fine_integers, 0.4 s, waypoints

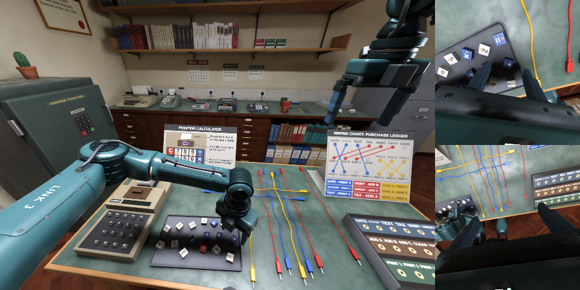R 463 -296 1197, 0 0 -100, 0 -100 0, 110. L 373 -28 853, 0 0 -100, -57 -82 0, 60. Base. Camera 119 6 1317, 86 6 -51, 7 -100 0
46262,-29557,119675,-31404,21,-2,11000,37320,-2756,85298,-29947,9409,43,5980,0,0,0

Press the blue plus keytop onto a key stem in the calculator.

46250,-29513,119704,-31406,16,-8,11000,37227,-2852,84598,-29855,9956,-8,2680,-3,5,0
